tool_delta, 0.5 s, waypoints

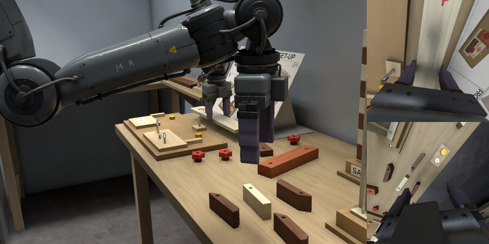R 110 223 636, 0 100 0, -41 0 -91, 94. L 101 376 1404, 0 100 0, 92 0 38, 56. Base. Camera 1222, -2 27 96, 100 6 0

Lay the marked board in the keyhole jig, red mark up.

R500500500 L506483441500500500490 B500500500
